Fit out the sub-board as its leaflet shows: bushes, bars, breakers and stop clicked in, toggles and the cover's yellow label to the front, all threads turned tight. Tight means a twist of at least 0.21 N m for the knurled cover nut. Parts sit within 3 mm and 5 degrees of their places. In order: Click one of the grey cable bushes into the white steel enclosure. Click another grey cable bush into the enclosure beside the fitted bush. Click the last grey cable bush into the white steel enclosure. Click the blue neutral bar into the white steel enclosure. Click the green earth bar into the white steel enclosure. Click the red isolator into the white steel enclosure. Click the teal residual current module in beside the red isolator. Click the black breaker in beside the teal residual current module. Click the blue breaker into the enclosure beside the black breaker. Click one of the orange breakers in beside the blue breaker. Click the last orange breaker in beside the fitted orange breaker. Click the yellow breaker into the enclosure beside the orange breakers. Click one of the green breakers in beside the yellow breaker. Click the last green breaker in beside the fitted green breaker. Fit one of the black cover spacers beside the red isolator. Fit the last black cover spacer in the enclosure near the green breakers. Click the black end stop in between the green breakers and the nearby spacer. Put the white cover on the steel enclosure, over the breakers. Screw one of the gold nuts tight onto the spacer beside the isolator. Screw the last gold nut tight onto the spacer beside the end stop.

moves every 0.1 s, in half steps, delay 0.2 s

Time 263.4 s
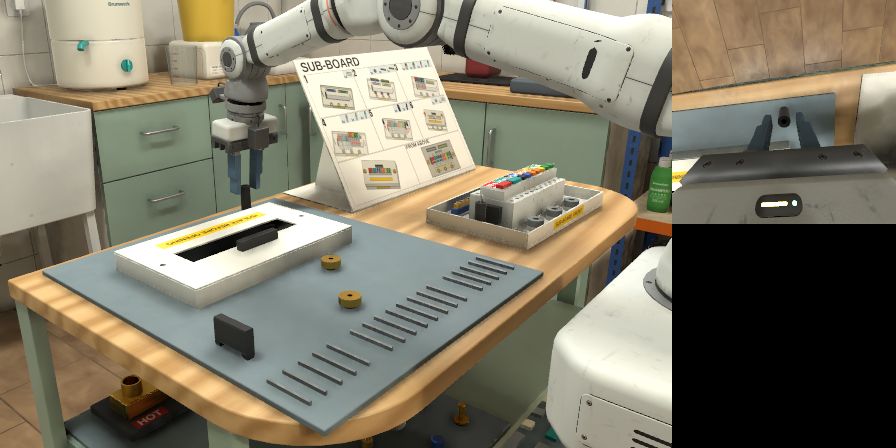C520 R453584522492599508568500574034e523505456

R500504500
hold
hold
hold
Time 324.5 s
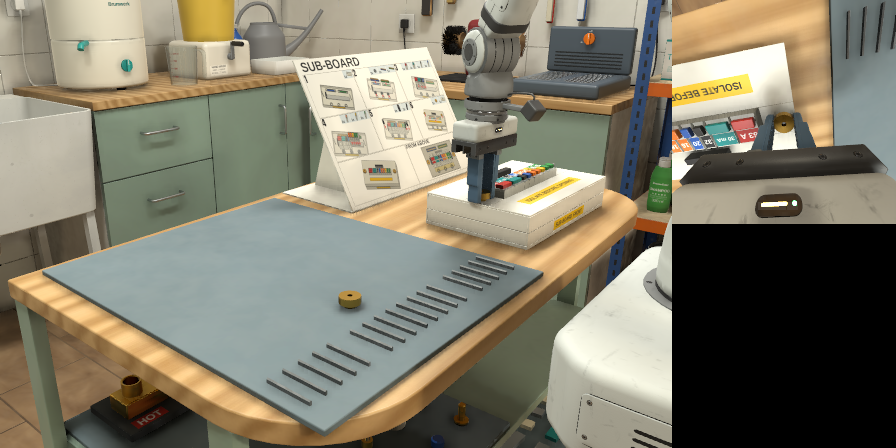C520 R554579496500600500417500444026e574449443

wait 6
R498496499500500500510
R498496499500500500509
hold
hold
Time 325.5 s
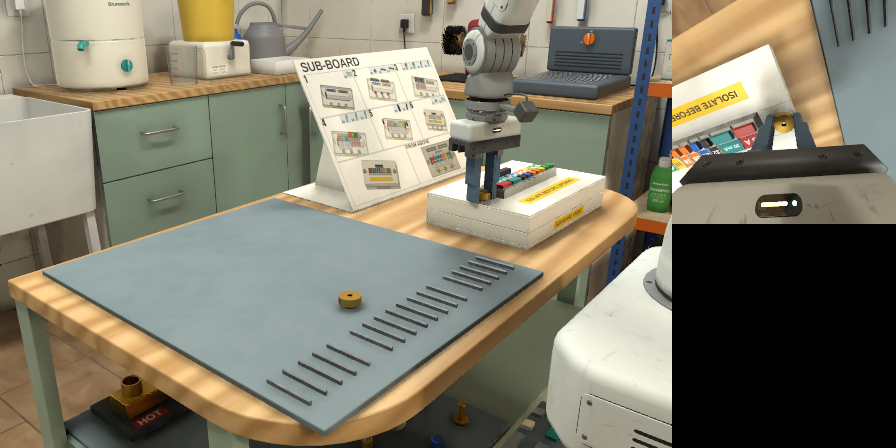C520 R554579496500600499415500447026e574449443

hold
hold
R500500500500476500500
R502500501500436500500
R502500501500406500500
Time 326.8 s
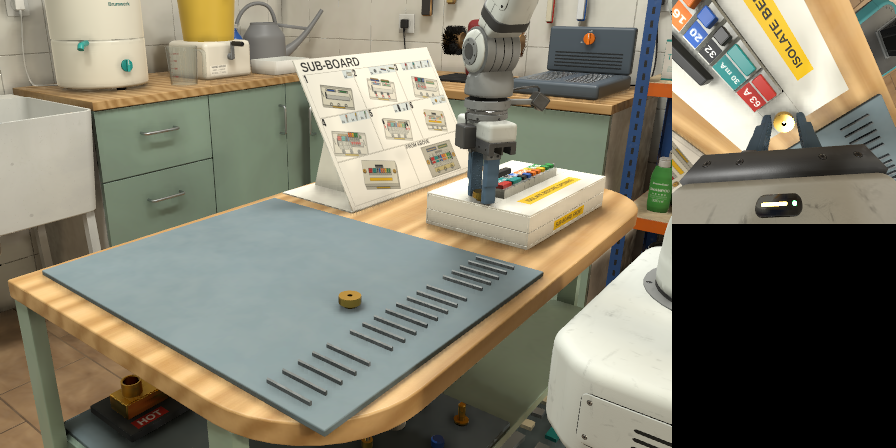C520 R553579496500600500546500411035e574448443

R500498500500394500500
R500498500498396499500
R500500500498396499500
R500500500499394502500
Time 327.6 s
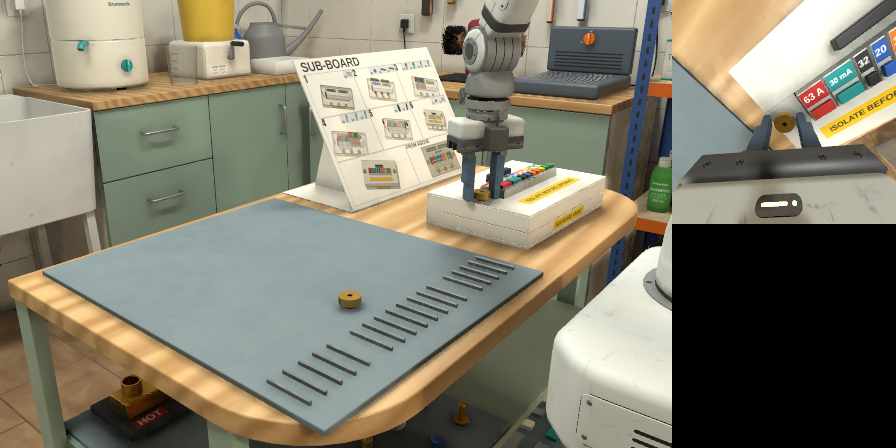C520 R553579496500600500593500537035e574448443

R500498500500396500500
R500498500500394500500
R500500500500394500500
R500500500500396500500
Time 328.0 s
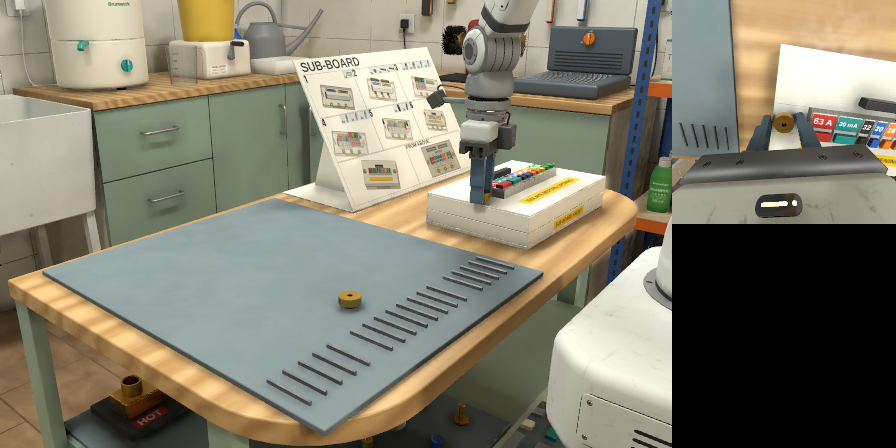C520 R553579496500600500540500592035e574448443

R500500500500396500500
R500500500500394500500
R501500498500394500500
R500500500500394500500
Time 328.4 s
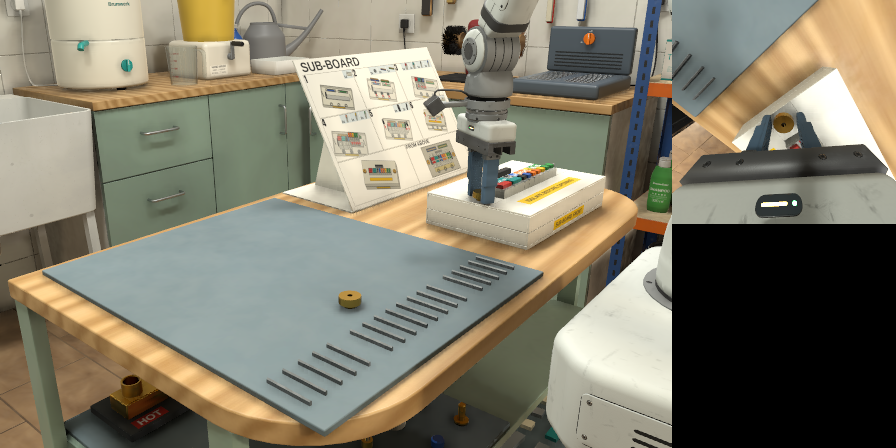C520 R553579496500600500464500593035e574448443

R500498500500394500500
R500498500500396500500
R500500500500396500500
R500500500500418500500
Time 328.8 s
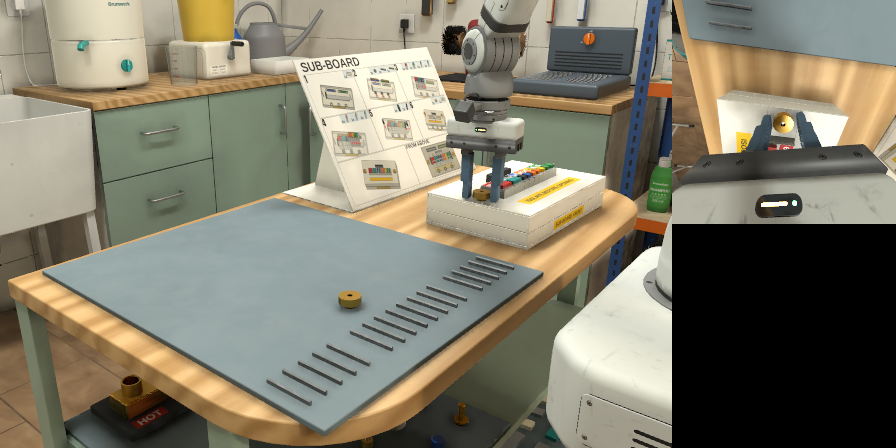C520 R553579496500600500405500531035e574448442

R500500500498460499500
hold
R500500500500498500500
hold
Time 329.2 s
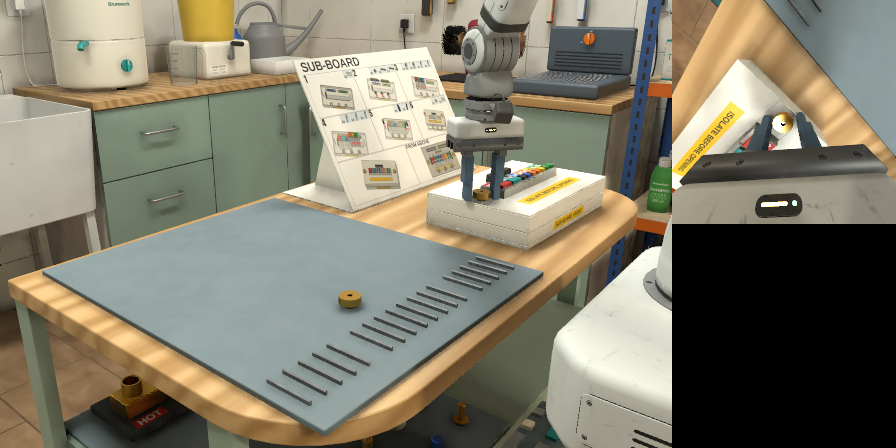C520 R553579496501600500401501484035e574448443

hold
R500500500500502500465
hold
hold
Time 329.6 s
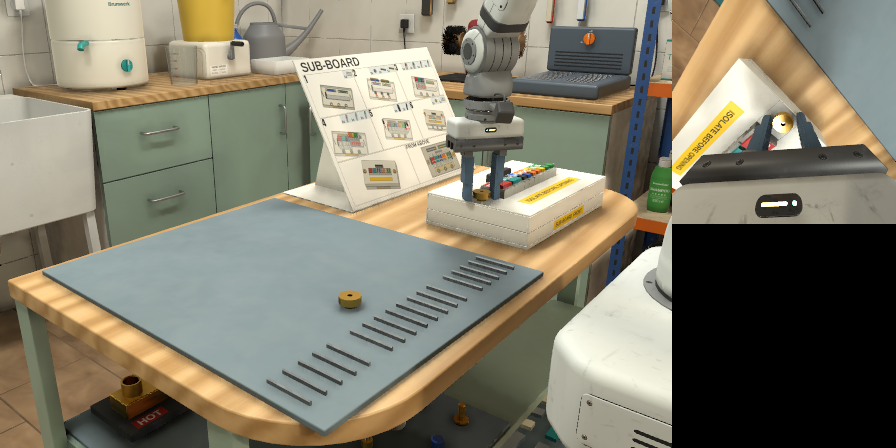C520 R553579496500600500401500484035e574448443

hold
hold
hold
R498498499499522502500
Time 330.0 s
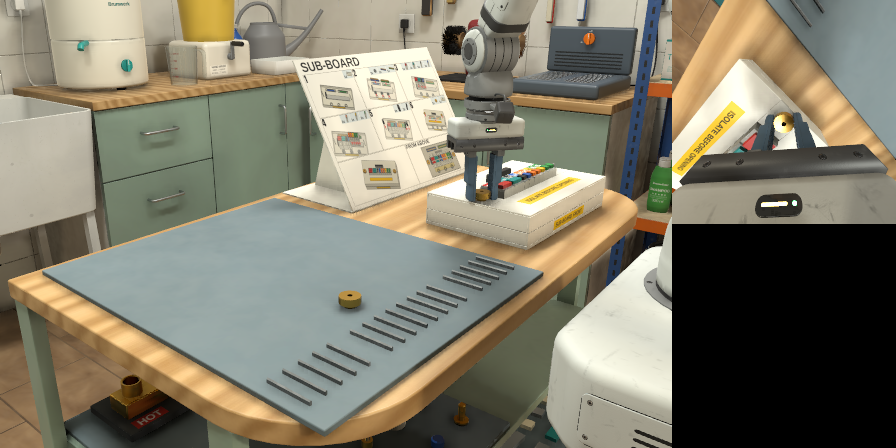C520 R554579496501600500401501484026e574448443

R498498499500564500500
R498500499502596501500
R498500499502606501500
R498500499500606500500
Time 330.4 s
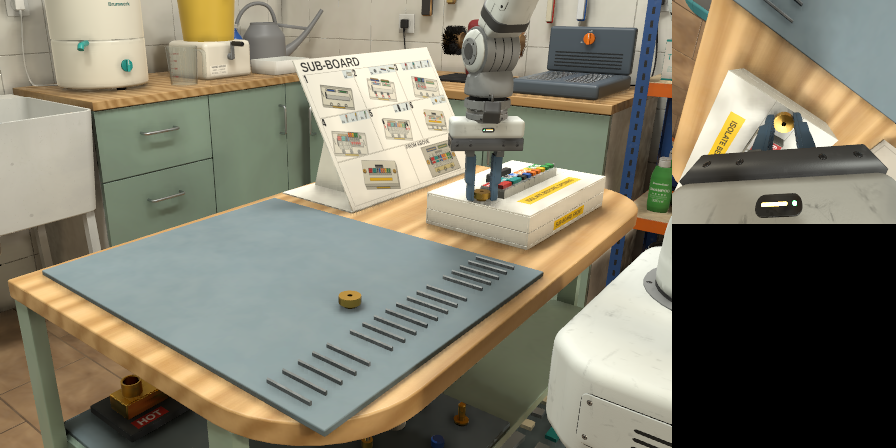C520 R554579496500600500403500525026e574448443

R498500499500606500500
R498500499500606500500
R498500499500606500500
R498500499500608500500
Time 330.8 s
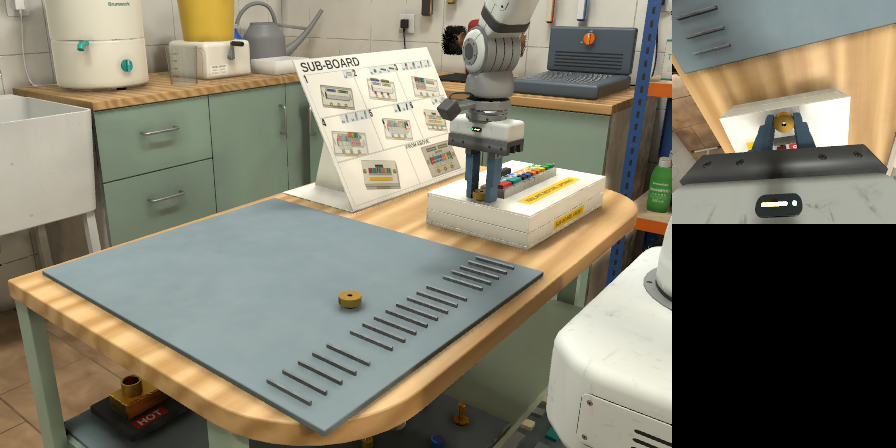C520 R554579496500600500440500580026e574448443

R498500499500608500500
R498500499500606500500
R498500499500606500500
R498500499501608498500
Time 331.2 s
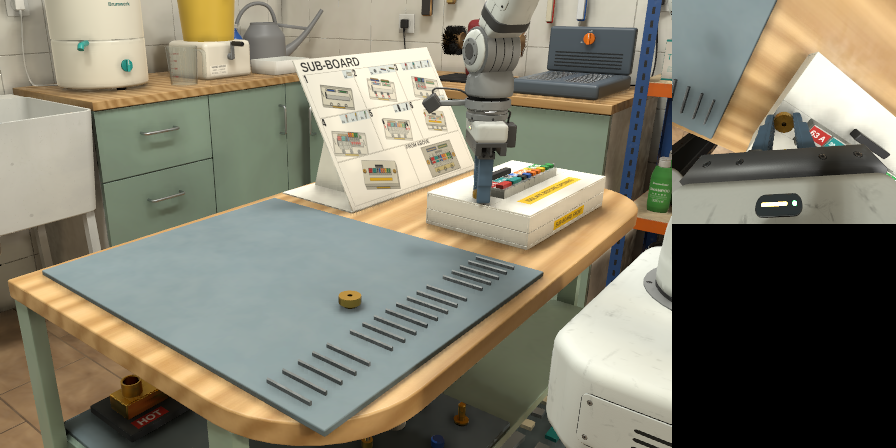C520 R554579496500600500524500597026e574448443

R498500499501608498500
R498500499500606500500
R498500499502606501500
R498500499502606501500
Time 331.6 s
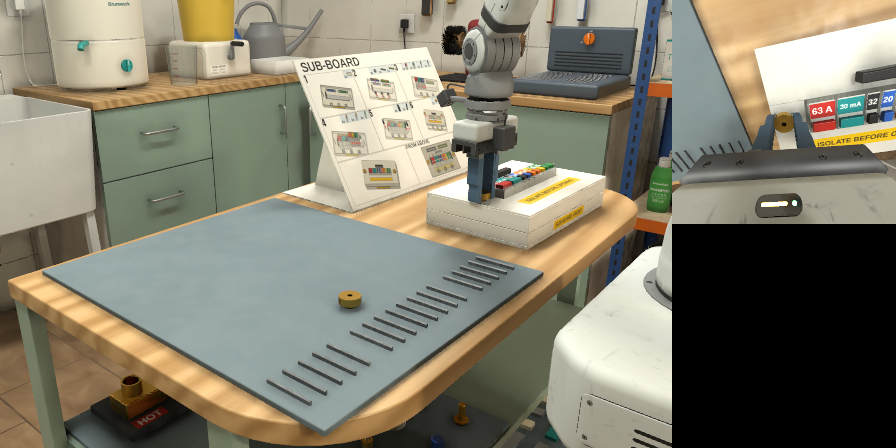C520 R554579496500600500580500560026e574448443

R498500499500606500500
R498500499500608500500
R498500499500608500500
R498500499500606500500
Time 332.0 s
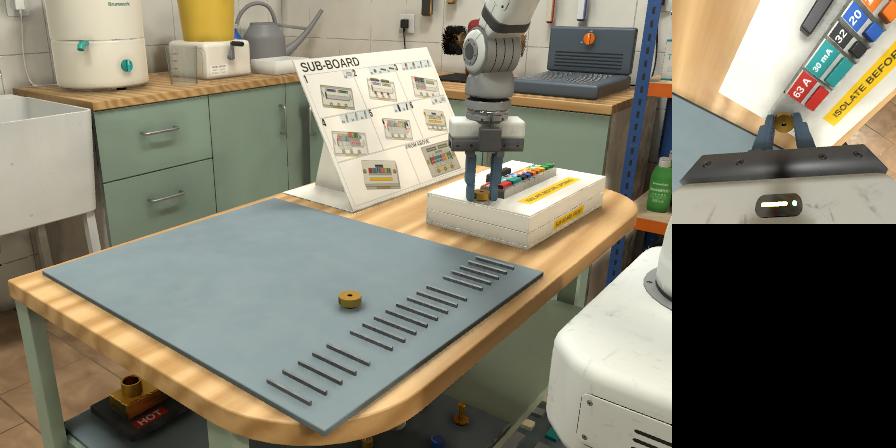C520 R554579496500600500597500476026e574448443

R498500499500606500500
R498500499500606500500
R498500499500606500500
R498500499500608500500
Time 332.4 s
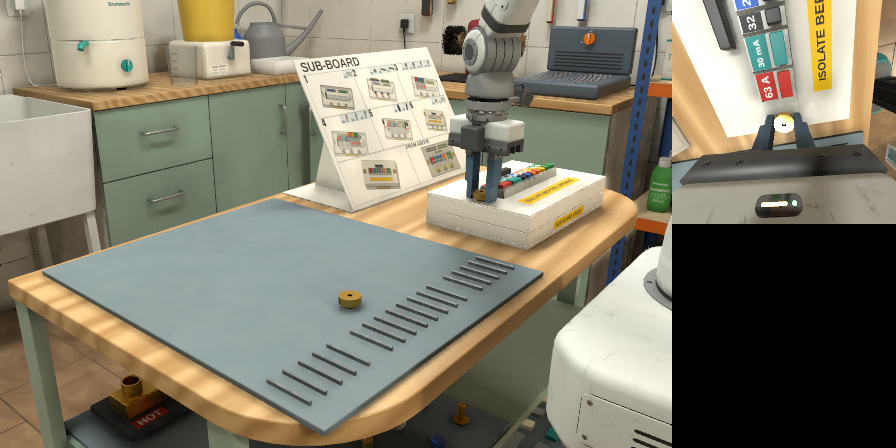C520 R554579496500600500552500415026e574448443

R498500499500608500500
R498500499500606500500
R498500499500606500500
R498500499500606500500
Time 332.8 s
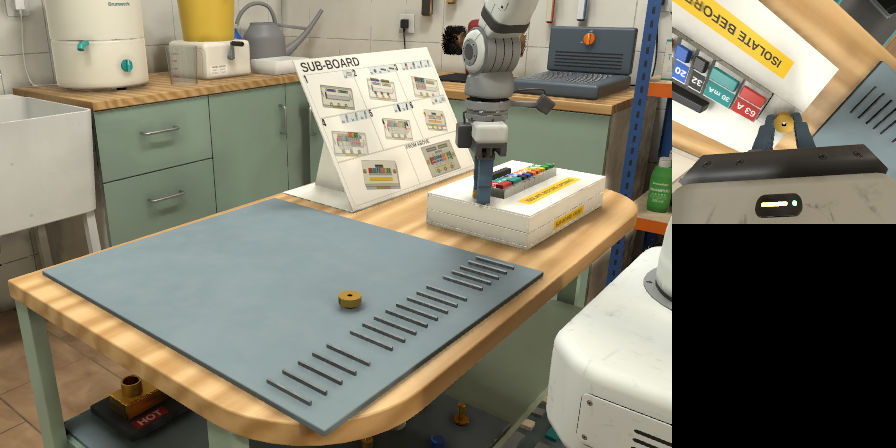C520 R554579496500600500476500403026e574448443

R498500499501608498500
R498500499501584498500
R498500499500542500500
hold
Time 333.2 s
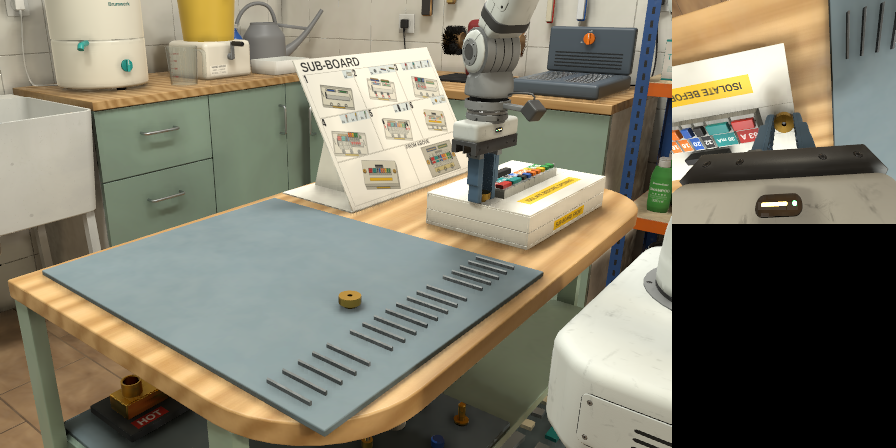C520 R554579496500600500418500443026e574449443

hold
R498498499500500500510
hold
hold
hold
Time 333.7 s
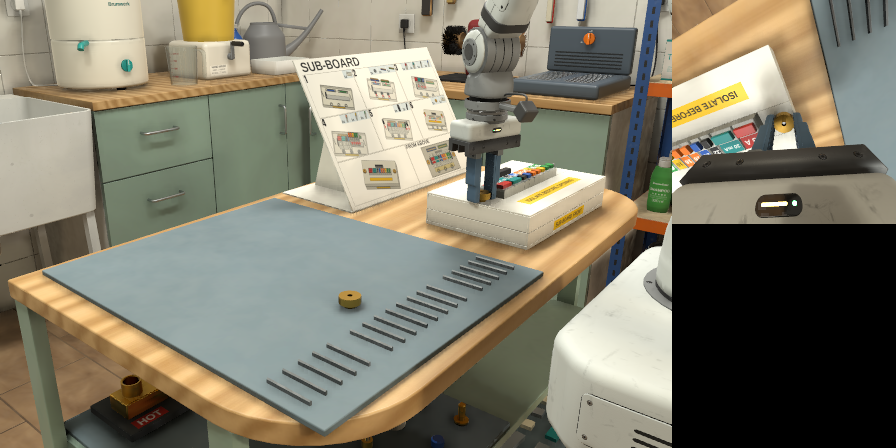C520 R554579496500600500415500447026e574449443

R500500500500494500500
R502500501500456500500
R500500500500416500500
R500500500500398500500
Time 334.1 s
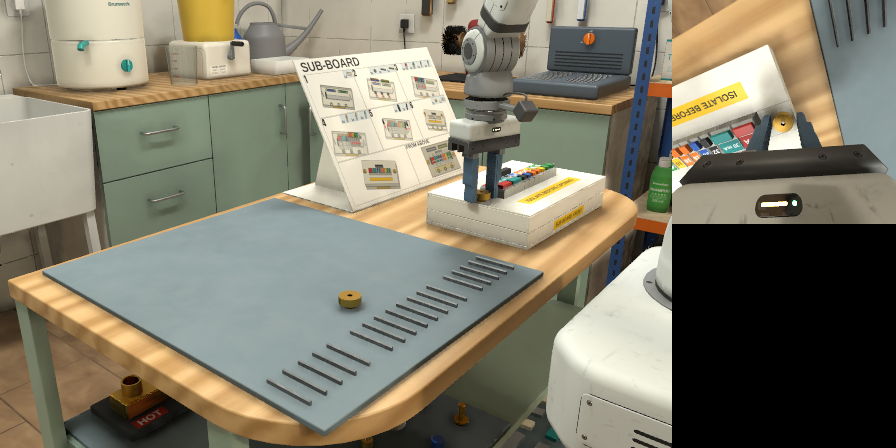C520 R553579496500600500416500446036e574448443

R500500500499396502500
R500500500499394502500
R500500500500394500500
R500500500500394500500
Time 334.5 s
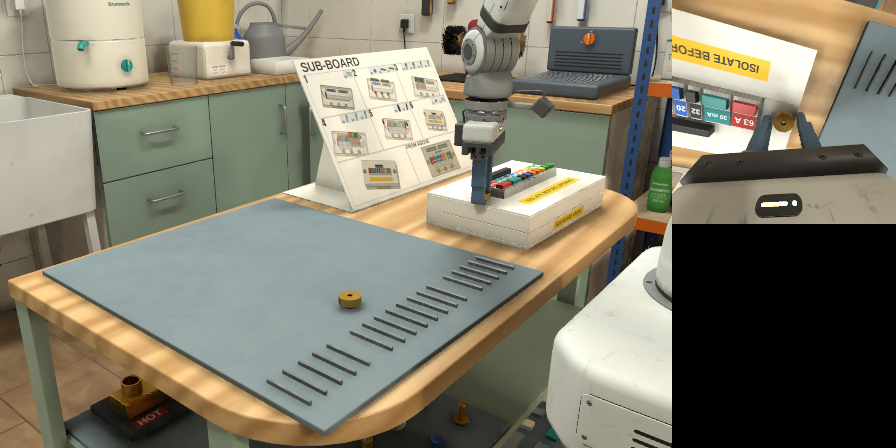C520 R553579496500600500469500405036e574448443

R500500500500396500500
R502500501500396500500
R500498500500394500500
R500498500497394501500
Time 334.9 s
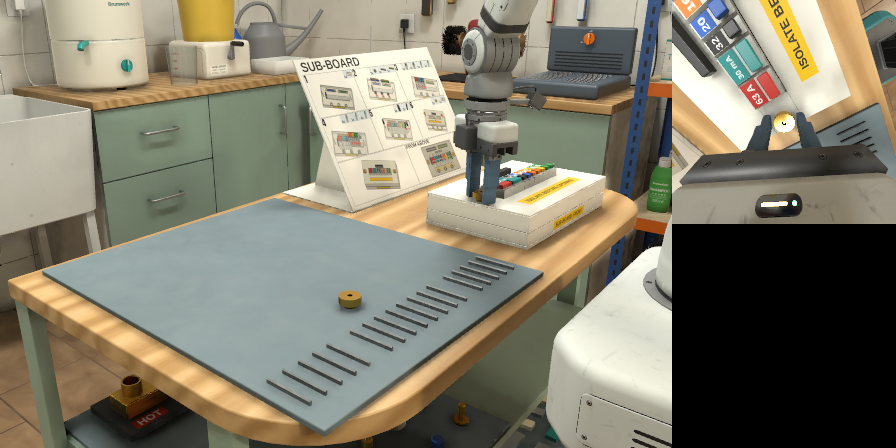C520 R553579496500600501554500416036e574448443

R500500500498394499500
R500500500500394500500
R501500498500394500500
R501500498500396500500
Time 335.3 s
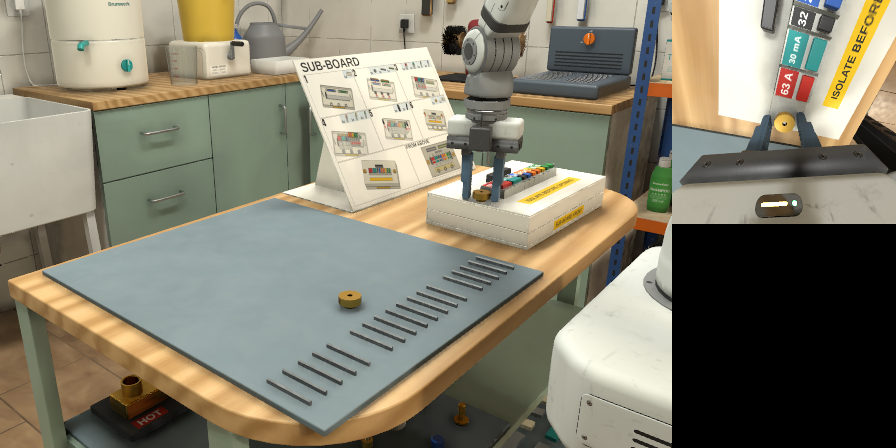C520 R553579497500600500595500470036e574448443

R500500500500396500500
R500500500500394500500
R500498500498394499500
R500500500498394499500
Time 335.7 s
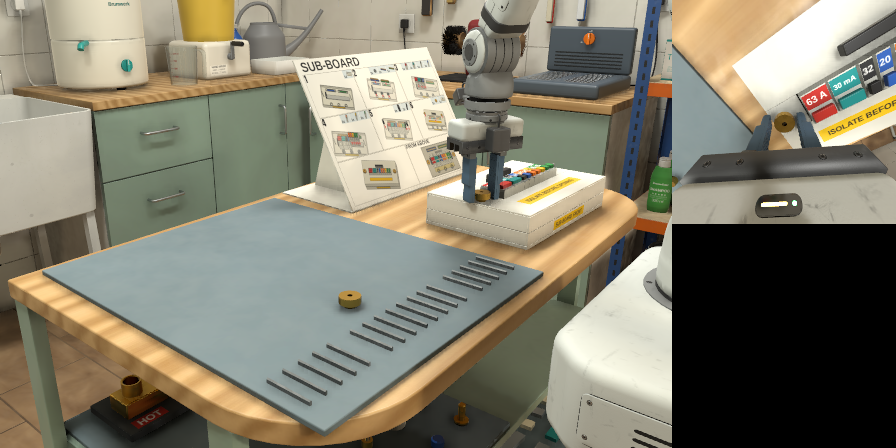C520 R553579496500600501589500546036e574448443

R500500500499394502500
R500500500499394502500
R500498500500396500500
R500500500500396500500
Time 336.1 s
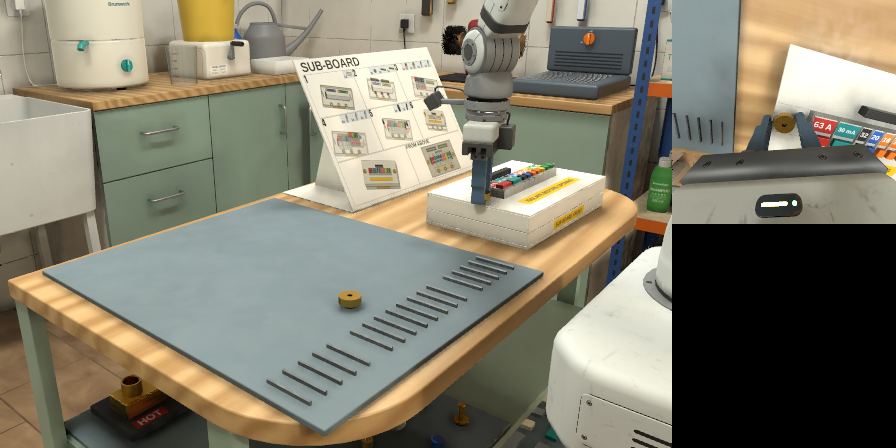C520 R553579496500600500530500595036e574448443

R500500500500394500500
R502500501500394500500
R500500500500394500500
R500500500500394500500
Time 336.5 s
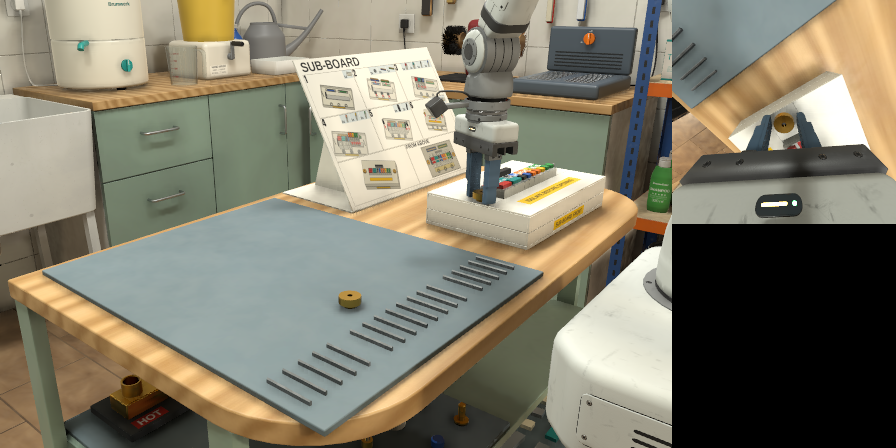C520 R553579496500600500446500584036e574448443

R500500500500396500500
R500498500499396502500
R500498500499402502500
R500500500500438500500
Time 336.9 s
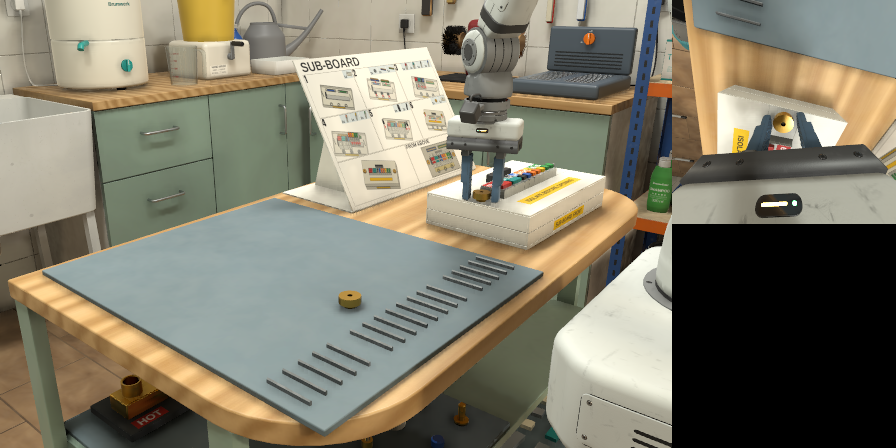C520 R553579496500600500402500521036e574448443

R500500500500476500500
R500500500500496500500
hold
R500500500500502500464
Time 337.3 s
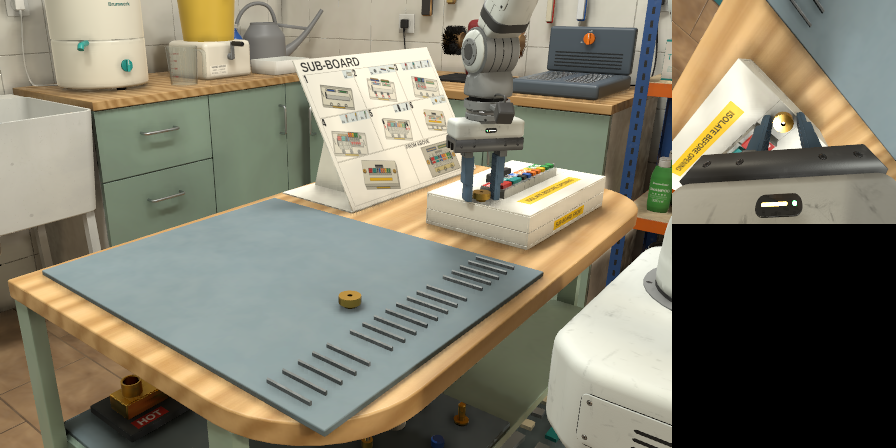C520 R553579496500600500401500483036e574448443

hold
hold
hold
hold
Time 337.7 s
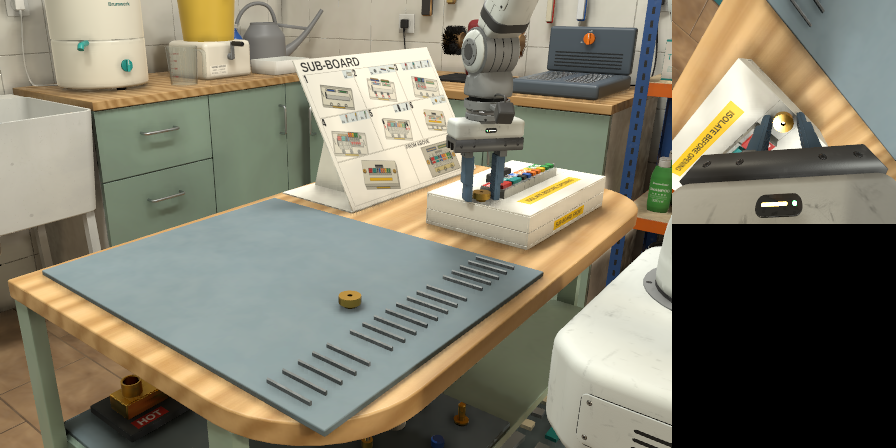C520 R553579496500600500401500484029e574449443

hold
R498500499500506500500
R498500499500544500500
R498500499500586500500
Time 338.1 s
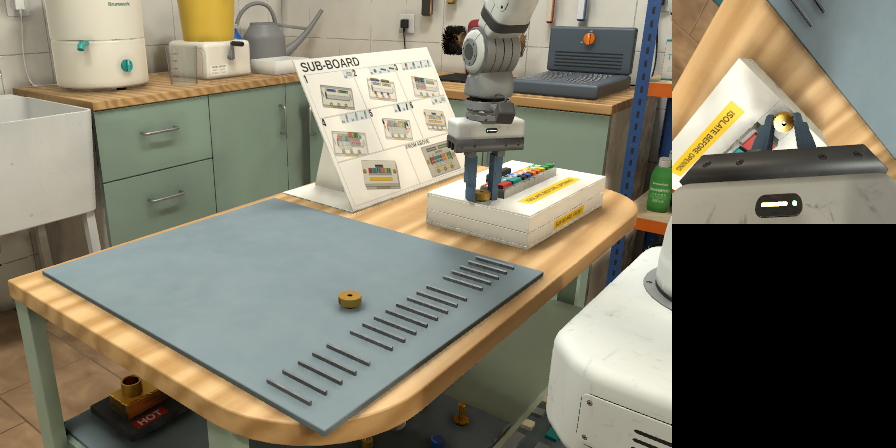C520 R554579496500600500401500484027e574449443

R498500499500606500500
R498500499500610500500
R498500499501610498500
R498500499501610498500
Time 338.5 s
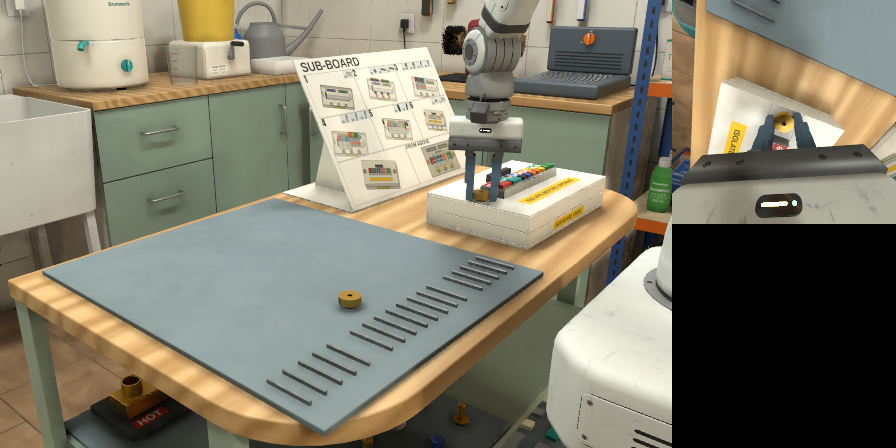C520 R554579496500600500406500535027e574449443

R498500499500610500500
R498500499500610500500
R498500499500612500500
R498500499500608500500
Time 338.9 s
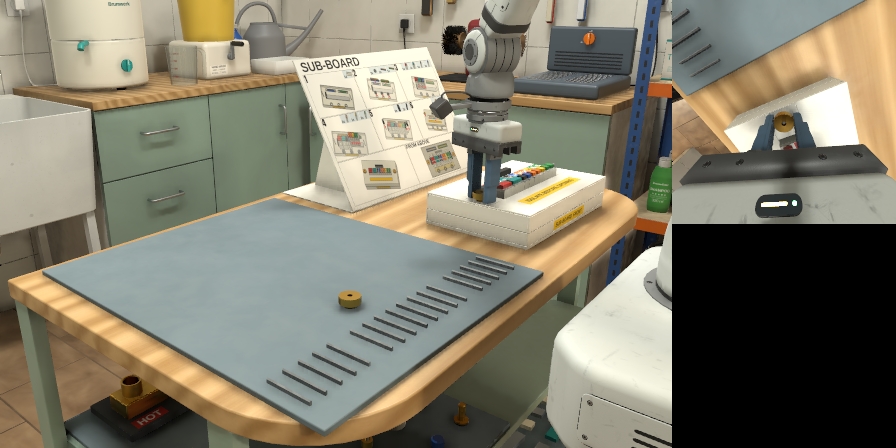C520 R554579496500600500460500592027e574448443

R497500501500590500500
R497500501500566500500
R500500500500536500500
hold
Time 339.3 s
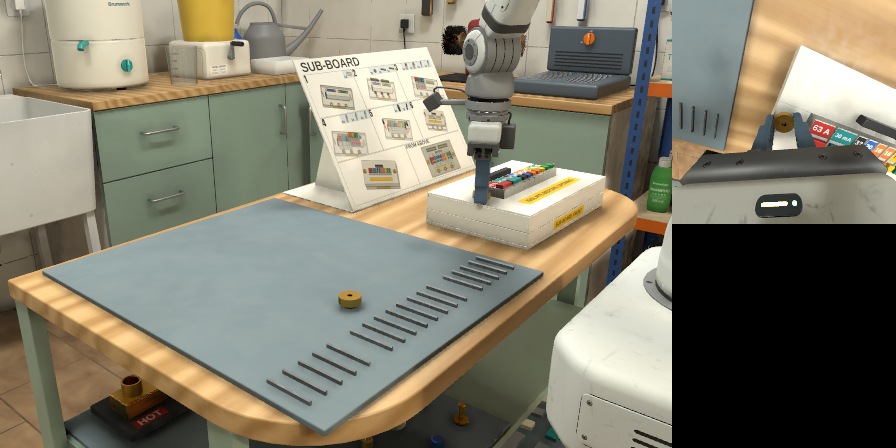C520 R553579496500600500539500592026e574449443

hold
hold
hold
R501500498500520500500
R501500498500538500500
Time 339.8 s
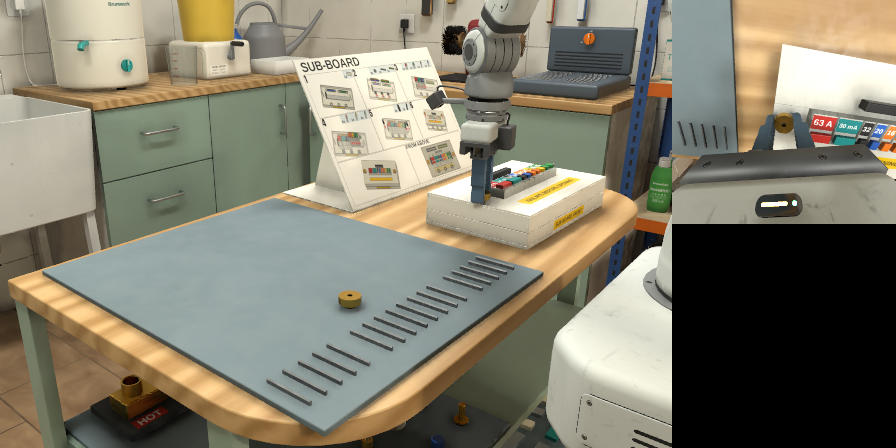C520 R553579496500600500547500588025e574449443

R501500498500546500500
R501500498500548500500
R501500498500548500500
R500500500500548500500
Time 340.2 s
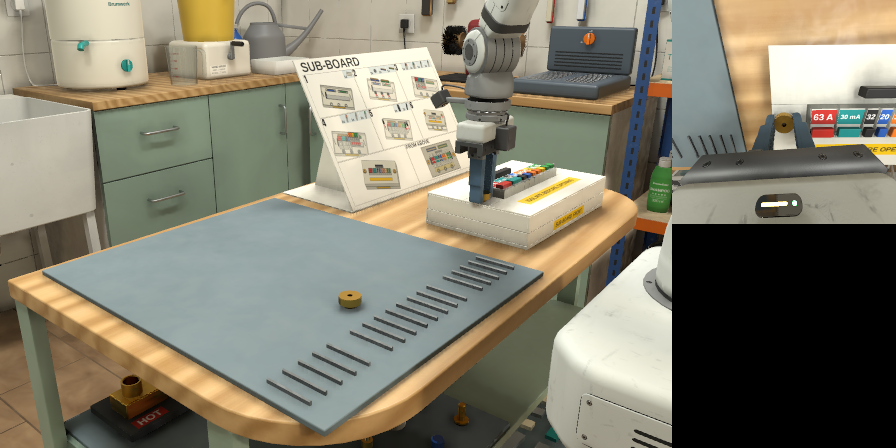C520 R553579497500600500564500576025e574448443

R500500500500548500500
R498500499500546500500
R498500499500532500500
hold
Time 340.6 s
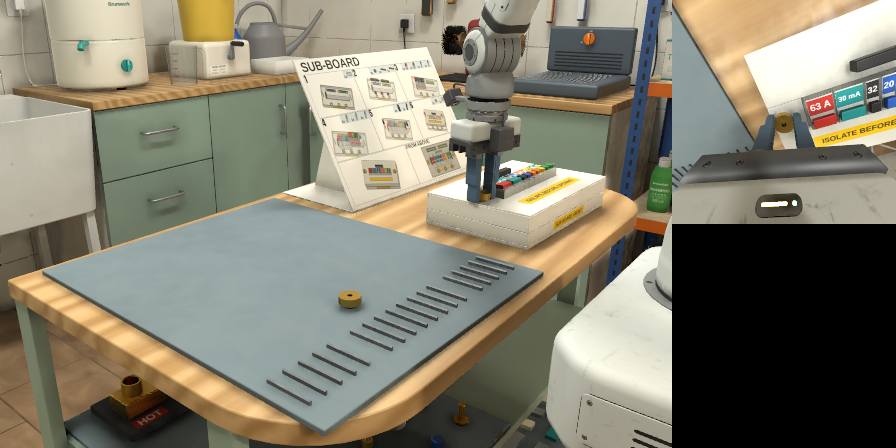C520 R554579497500600500585500552025e574448443

hold
R499500497500504500511
hold
hold
hold
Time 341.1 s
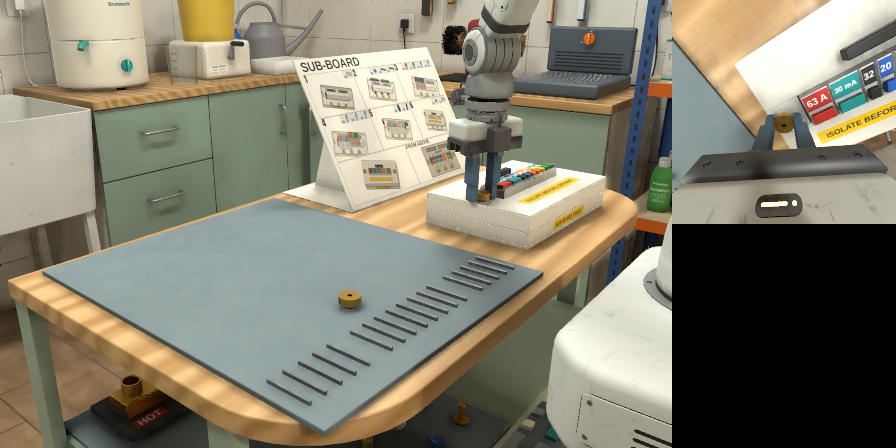C520 R554580497500600501591500541026e574448443

hold
hold
hold
hold
R502496501
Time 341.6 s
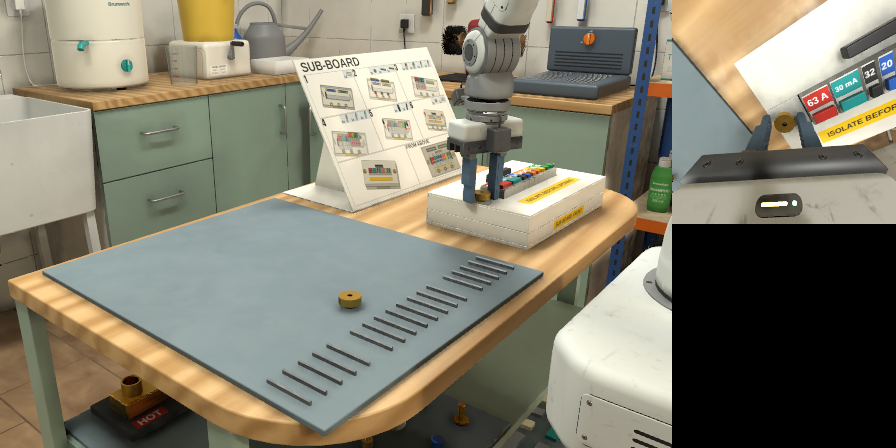C520 R553580496500600500592500540037e574448443

R500486500
R497470496500498500500
R485452481500490500500
R471444463500482500500
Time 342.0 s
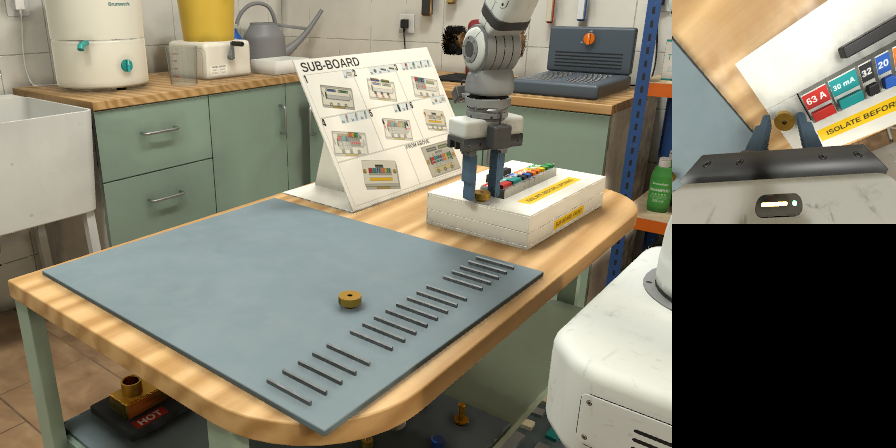C520 R553578496500600500592500540037e574448442

R452458440500470500500
R437482421498460499500
R430496413498456499500
R430500413500456500500
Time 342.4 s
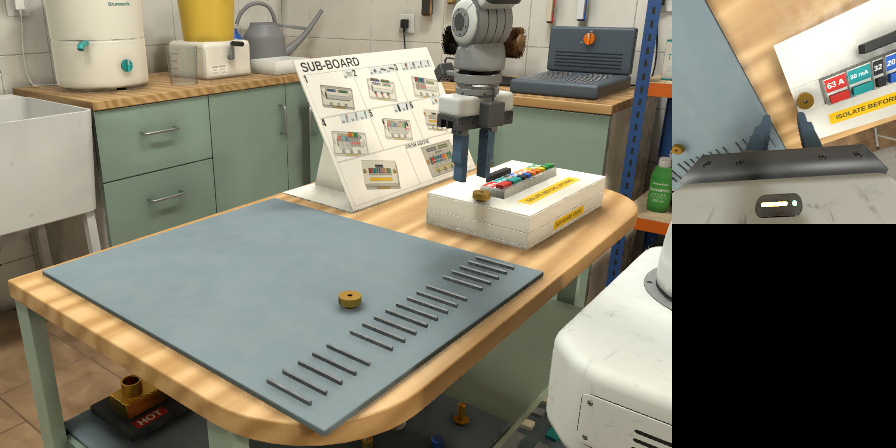C520 R544568484500600500581500558037e573441429

R430500411499454502500
R429500410499454502500
R429500410497456501500
R429500410498456499500
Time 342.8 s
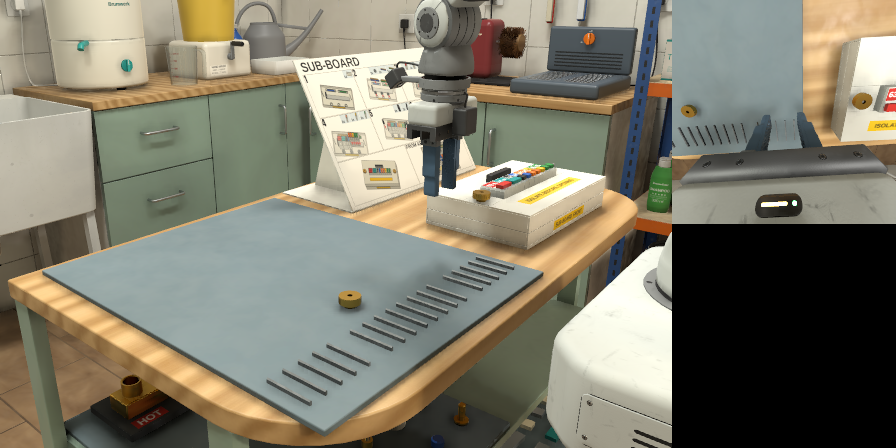C520 R531568467500600500561500579037e569439422

R429500410500454500500
R429500410499454502500
R429500410497456501500
R431504414497456501500
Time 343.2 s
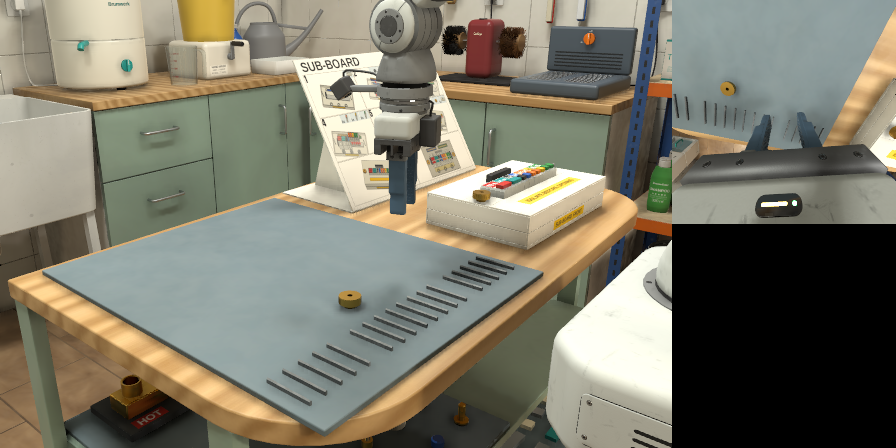C520 R516568448501600501532499595037e564438413

R438522424499460502500
R449540436499468502500
R469554460497480501500
R483560480499490502500
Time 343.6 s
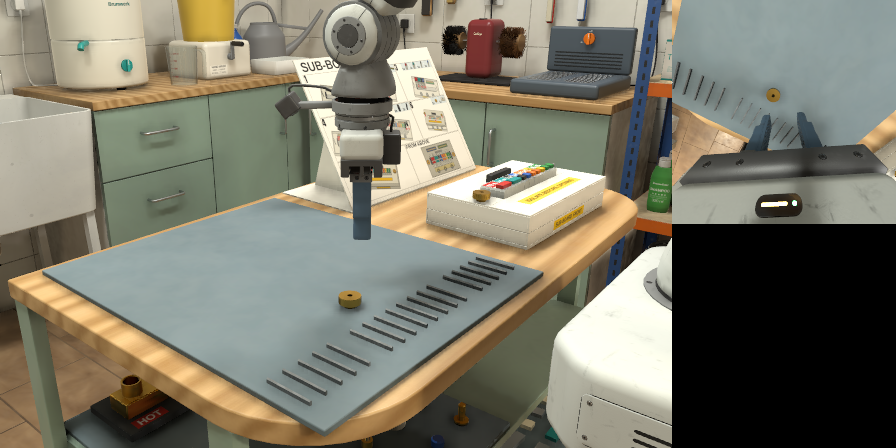C520 R502571431500600501502499600037e556440407

R494552495
R498538499
R500520500
hold
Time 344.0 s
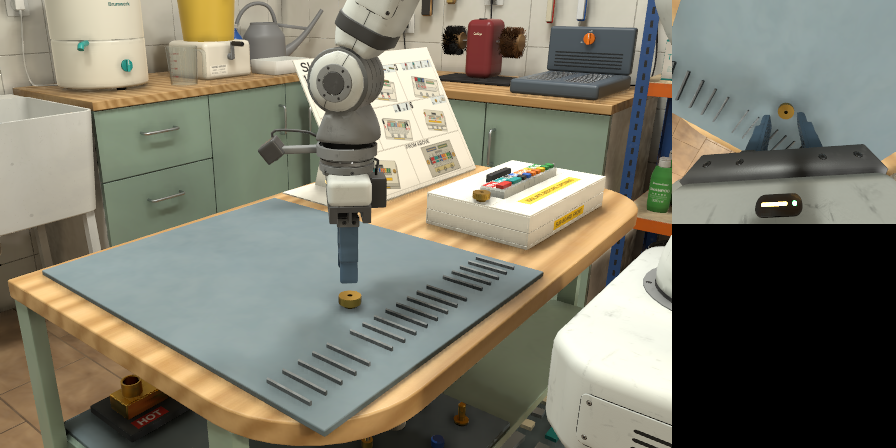C520 R499583427500600500495500600037e544446409

hold
hold
hold
R504508502498500499503
R505518503
